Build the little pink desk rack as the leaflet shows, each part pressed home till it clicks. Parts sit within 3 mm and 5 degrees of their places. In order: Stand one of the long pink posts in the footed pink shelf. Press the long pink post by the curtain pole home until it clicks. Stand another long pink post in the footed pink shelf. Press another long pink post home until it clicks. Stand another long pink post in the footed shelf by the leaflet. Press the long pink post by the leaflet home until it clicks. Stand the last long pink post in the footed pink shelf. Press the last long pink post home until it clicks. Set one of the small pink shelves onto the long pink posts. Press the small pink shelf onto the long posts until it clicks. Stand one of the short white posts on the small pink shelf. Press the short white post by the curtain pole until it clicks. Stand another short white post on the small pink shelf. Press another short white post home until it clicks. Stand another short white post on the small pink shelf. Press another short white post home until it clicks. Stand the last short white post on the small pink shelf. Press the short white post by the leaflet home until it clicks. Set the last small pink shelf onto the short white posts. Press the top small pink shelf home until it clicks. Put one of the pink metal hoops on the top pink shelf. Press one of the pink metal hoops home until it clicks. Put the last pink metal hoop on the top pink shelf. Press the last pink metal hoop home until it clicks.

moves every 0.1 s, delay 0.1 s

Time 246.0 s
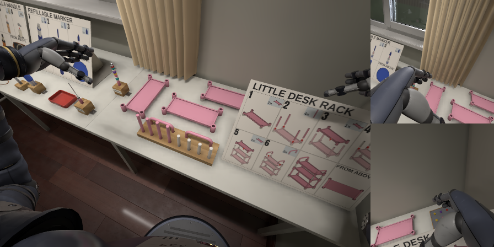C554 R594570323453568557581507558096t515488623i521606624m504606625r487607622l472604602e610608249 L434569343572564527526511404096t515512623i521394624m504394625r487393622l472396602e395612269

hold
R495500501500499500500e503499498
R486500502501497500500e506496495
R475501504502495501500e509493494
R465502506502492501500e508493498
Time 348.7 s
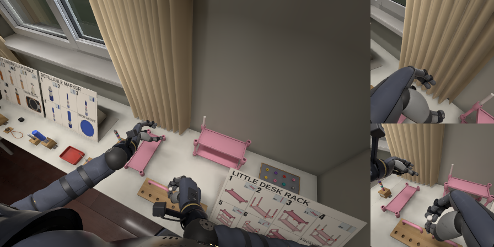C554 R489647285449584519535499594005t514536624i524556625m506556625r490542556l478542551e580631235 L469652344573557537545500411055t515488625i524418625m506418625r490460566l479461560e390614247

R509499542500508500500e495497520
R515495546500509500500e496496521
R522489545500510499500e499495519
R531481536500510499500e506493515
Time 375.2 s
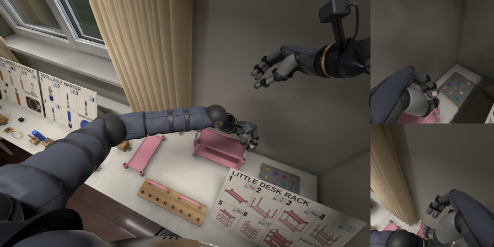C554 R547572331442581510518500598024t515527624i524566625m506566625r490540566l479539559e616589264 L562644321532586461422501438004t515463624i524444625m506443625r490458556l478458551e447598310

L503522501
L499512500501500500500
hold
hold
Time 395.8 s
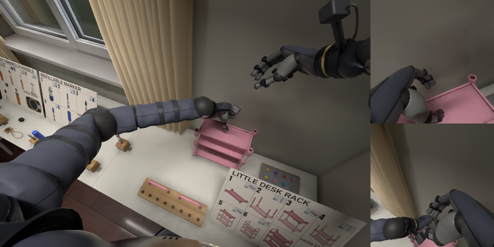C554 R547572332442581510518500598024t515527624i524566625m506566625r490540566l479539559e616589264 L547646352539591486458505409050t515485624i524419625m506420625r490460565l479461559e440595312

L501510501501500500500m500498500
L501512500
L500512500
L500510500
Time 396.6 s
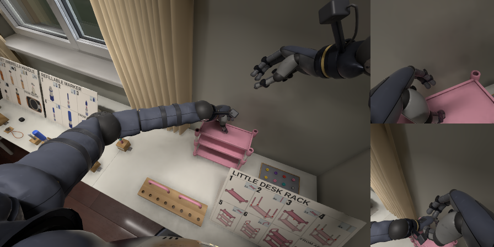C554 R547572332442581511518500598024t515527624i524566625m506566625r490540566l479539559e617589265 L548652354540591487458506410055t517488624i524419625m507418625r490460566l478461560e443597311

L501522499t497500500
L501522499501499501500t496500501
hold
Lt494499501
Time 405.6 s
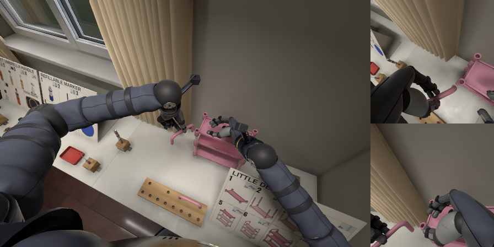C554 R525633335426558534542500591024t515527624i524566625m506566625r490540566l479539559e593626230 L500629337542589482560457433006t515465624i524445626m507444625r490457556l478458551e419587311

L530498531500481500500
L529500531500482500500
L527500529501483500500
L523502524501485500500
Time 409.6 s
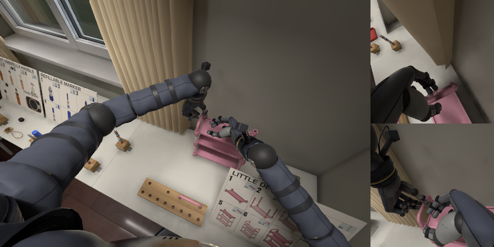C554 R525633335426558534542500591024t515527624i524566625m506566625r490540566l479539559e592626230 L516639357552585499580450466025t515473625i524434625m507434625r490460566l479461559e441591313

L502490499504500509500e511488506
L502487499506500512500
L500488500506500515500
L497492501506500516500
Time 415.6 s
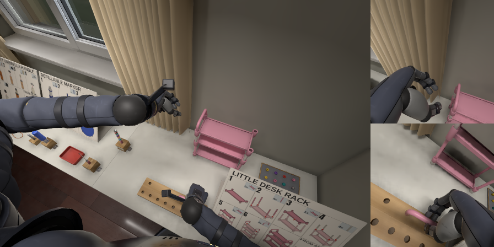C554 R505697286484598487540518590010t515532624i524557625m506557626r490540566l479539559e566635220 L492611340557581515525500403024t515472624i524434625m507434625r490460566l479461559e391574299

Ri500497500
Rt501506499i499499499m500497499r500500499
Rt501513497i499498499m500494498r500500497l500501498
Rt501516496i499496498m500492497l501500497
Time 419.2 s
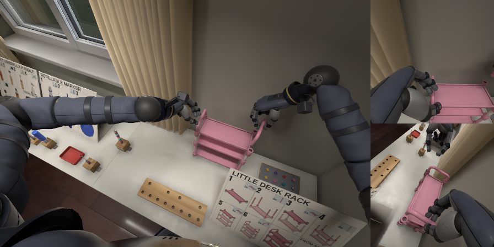C554 R569628333511598483412517545007t515533624i523556625m506555625r490543556l478542551e609601262 L510624341561579492487500401024t515472624i524434625m507434625r490460566l479461559e398577304

R501521500501496499500
R500511500
hold
R500500500500499500500
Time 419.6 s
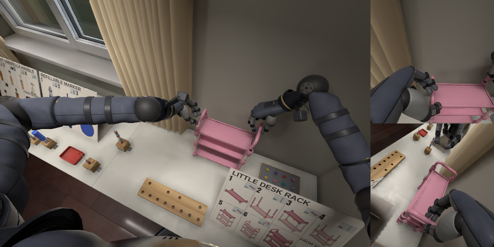C554 R570634334512598484411518542007t515533624i523556625m506555625r490543556l478542551e608602261 L510624341561579492486500401024t515472624i524434625m507434625r490460566l479461559e398577304

hold
R500499500500500500500
hold
R499501499499499498500
R497502499498497497500
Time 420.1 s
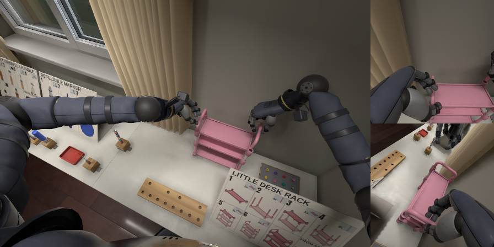C554 R570633334512598484411518541007t515533624i523556625m506555625r490543556l478542551e608602261 L510624341561579492486500401024t515472624i524434625m507434625r490460566l479461559e398577304

R497503500498497497500
R498505500499497498500
R499507500
R499508499499500499500
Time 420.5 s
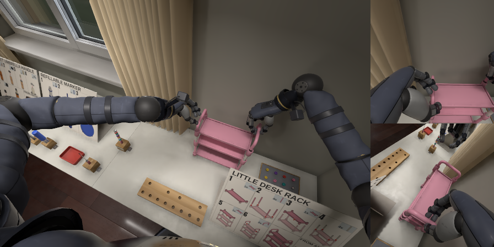C554 R569635333517597482410522537007t515533624i523556625m506555625r490543556l478542551e607602263 L510624341561579492486500401024t515472624i524434625m507434625r490460566l479461559e398577304

R500508499t500513496i500496499
R500509500500500500500
R500506500
hold
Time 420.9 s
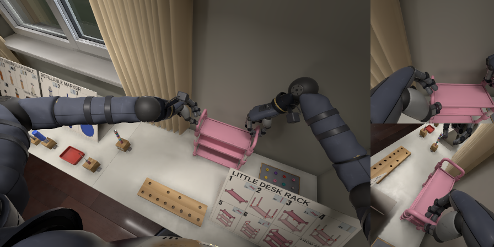C554 R569639333517597482410523537007t515533624i524556625m506555625r490543556l478542551e606603263 L510624341561579492486500401024t515472624i524434625m507434625r490460566l479461559e398577304

hold
Rt500510497i499497499m499495498
Rt500503499i500499499m500498499
Rt500499500i500501500m500501500
Rt500498500i500502500m500502500
Rt500497500i500504500m500503500
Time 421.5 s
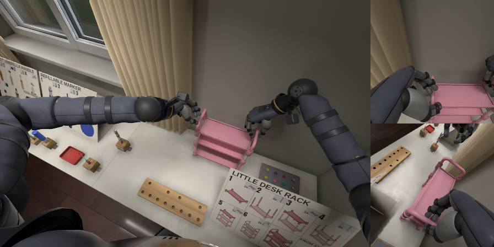C554 R569639333517597482410523537010t515532624i524557625m506556625r490543556l478542551e606603263 L510624341561579492486500401024t515472624i524434625m507434625r490460566l479461559e398577304

Rt500496500i500505500m500504500
Rt500495500i500508500m500509500r500498504l501498502
Rt500497500r500499503l501497503
Rt500499500r500498507l500498505
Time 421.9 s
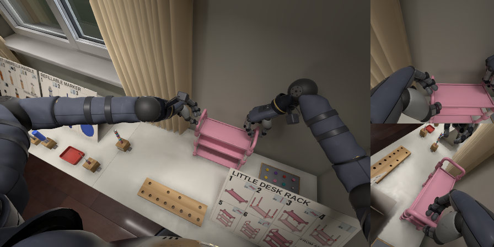C554 R569639333517597482410523537019t515528624i524562625m506561625r490543557l478541552e606603263 L510624341561579492486500401024t515472624i524434625m507434625r490460566l479461559e398577304

Rr500500504
Rr500500504l500500503
Rr500500502
Rr500500502l501500502
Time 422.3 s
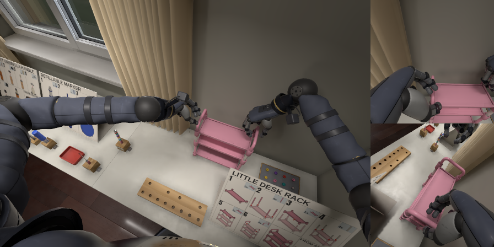C554 R569639333517597482410523537024t515527624i524566625m506566625r490541564l478539557e606603263 L510624341561579492486500401024t515472624i524434625m507434625r490460566l479461559e398577304

hold
R500498500r500500502l500500502
R499490501501500503500r500499501
R498484502502500505500l500500501
R494489505503500506500
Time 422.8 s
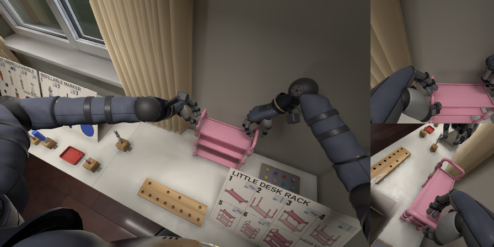C554 R568638333516597482410521537024t515527624i524566625m506566625r490541566l479539559e607602263 L510624341561579492486500401024t515472624i524434625m507434625r490460566l479461559e398577304

R491499508502500505500
R493506506501500503500
R497510502
R500511500
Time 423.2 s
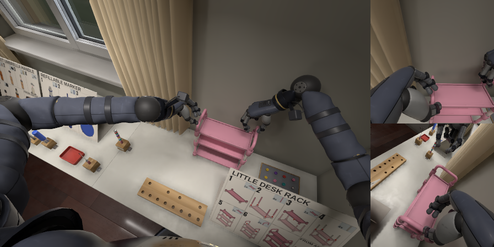C554 R565636336509599485408514537024t515527624i524566625m506566625r490540566l479539560e605603264 L510624341561579492486500401024t515472624i524434625m507434625r490460566l479461559e398577304

R500511499
R500512499
R500515499t500502500
Rt500503500
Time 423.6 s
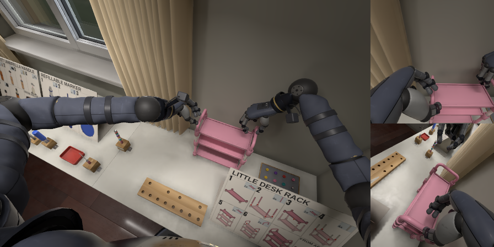C554 R566639337509599486408514538027t515524624i524566625m506566625r490540566l479539560e605604264 L510624341561579492486500401024t515472624i524434625m507434625r490460566l479461559e399577305

Rt499505500
hold
Rt499506500
R501512499t499507500 L501501501
R501504499t499508499 L497504496500497500500
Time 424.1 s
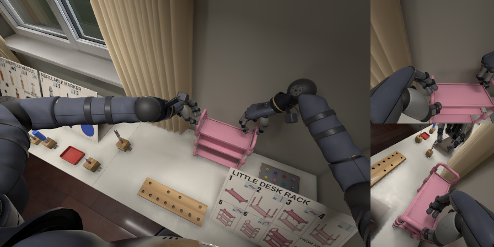C554 R566639337510599486409515538028t516524625i524566625m506566625r490540566l479539560e605604264 L510624341561579492486500401024t515472624i524434625m507434625r490460566l479461559e399577305

R500495499 L493510490500494500500
R495484495498501503500t499507499 L488516483499490501500
R489474489496503505500 L484518476499487501500
R481472479493505507500t500499500 L480521469500484500500e493522482
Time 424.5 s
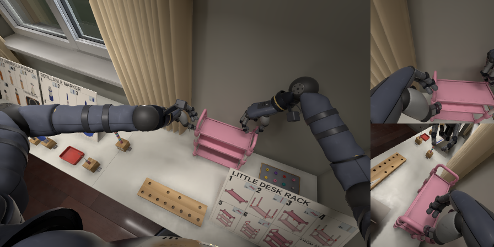C554 R564636335508598484408514538021t515530624i524566625m506566625r490540566l479539560e605603263 L507628336561579496495499400024t515472624i524434625m507434625r490460566l479461559e396581301

R474474472490507509500t501493501i500503500m500503500 L479523465501483500500t500505500i500496500m499495500e495524481
R472476468489508511500t501484501i500512500m500512500 L480524465500483501500t500514500i500487500m499487500
R471476468488508511500t500485500i500513500m500512500 L480525467500482501500m500488500
R471476468488508511500t500489500m500509500 L480526467500482501500
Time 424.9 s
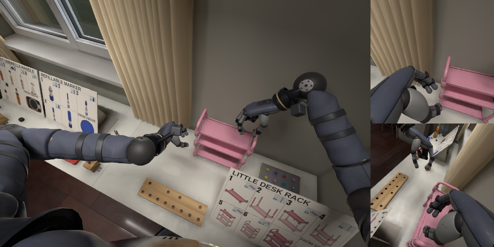C554 R553623322492595470412507546037t515522625i524573626m506574625r490540566l479539560e606606260 L497638322559580513523499403040t515480624i524426625m506425626r490460566l479461559e394595291

R470475468488508511500 L480525467500483501500t500503500e504526479
R470475467488508511500 L482523470500485501500e505522482
R470476467488508511500 L485520474500487501500e505519483
R470477468488508511500 L489515480499490501500e505515486
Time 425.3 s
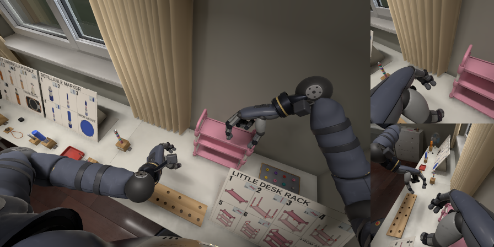C554 R539611308473586457417502556051t515514625i524580625m506579625r490540566l479539560e604610255 L488648309553580527545500411050t515486624i524421625m507421625r490460566l479461559e396604282

R471477468488508511500 L492510487499493501500e504510491
R471476468488508511500 L496506494500496501500
R471477468488507511500 L499502498
R473479470489507510500
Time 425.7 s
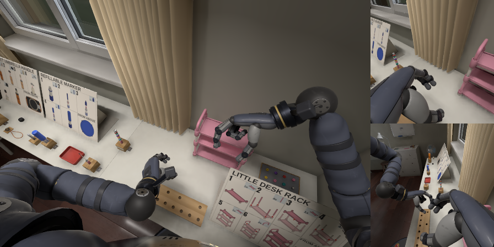C554 R527602295456574448423500564051t515514625i524580625m506579625r490540566l479539560e602614251 L485652304550581531553500415050t515486624i524421625m507421625r490460566l479461559e396607280

R477482474490506509500e489512489
R483486481493505507500
R488491487495503504500
R494495494
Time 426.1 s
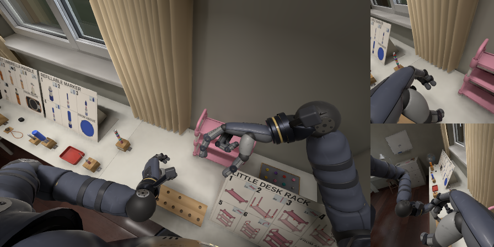C554 R517594284443560444430500571051t515514625i524580625m506579625r490540566l479539560e598619247 L485652304550581532553500415050t515486624i524421625m507421625r490460566l479461559e397607280

R498499498499500501500
R500500500
hold
hold
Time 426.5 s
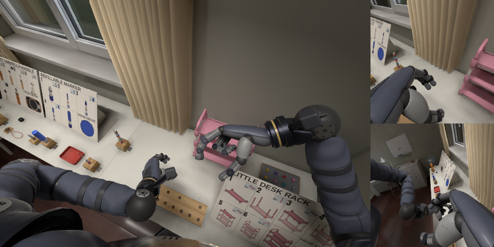C554 R515592282441557443430500572051t515514625i524580625m506579625r490540566l479539560e598619246 L485652304550581531553500415050t515486624i524421625m507421625r490460566l479461559e397607279

hold
hold
hold
hold
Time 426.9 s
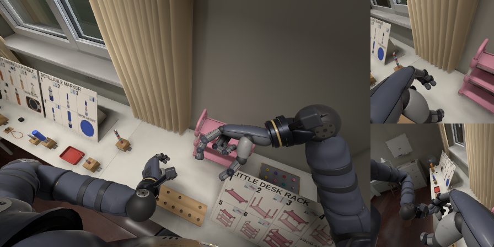C554 R515592282441557443430500572051t515514625i524580625m506579625r490540566l479539560e598619246 L485652304550581531553500415050t515486624i524421625m507421625r490460566l479461559e397607280

hold
hold
hold
hold
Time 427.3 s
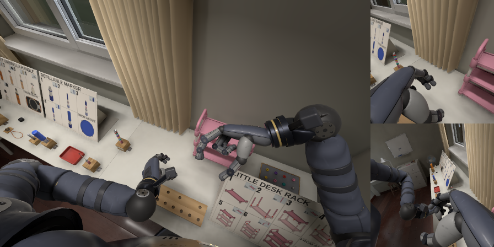C554 R515592282441557443430500572051t515514625i524580625m506579625r490540566l479539560e598619246 L485652304550581531553500415050t515486624i524421625m507421625r490460566l479461559e397607280

done
